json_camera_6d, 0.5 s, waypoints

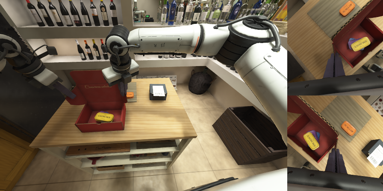R -101 -13 481, -13 53 84, 79 -45 41, 2. L -356 0 474, 10 52 85, 86 38 -34, 2. Base. Head -14 42. Camera 503, 0 -74 -67
{"right": {"position": [-0.101, -0.013, 0.481], "rotation": [-0.596, -0.717, 0.363, 0.792, -0.451, 0.411], "gripper": 0.002}, "left": {"position": [-0.356, 0.000, 0.474], "rotation": [0.503, -0.761, 0.409, 0.858, 0.383, -0.343], "gripper": 0.002}, "base": [0.000, 0.000, 0.000], "head": [-0.243, 0.733]}

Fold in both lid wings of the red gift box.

{"right": {"position": [-0.115, -0.008, 0.477], "rotation": [-0.278, -0.837, 0.471, 0.958, -0.207, 0.197], "gripper": 0.000}, "left": {"position": [-0.341, 0.004, 0.470], "rotation": [0.176, -0.852, 0.494, 0.984, 0.135, -0.118], "gripper": 0.000}, "base": [0.000, 0.000, 0.000], "head": [-0.242, 0.733]}
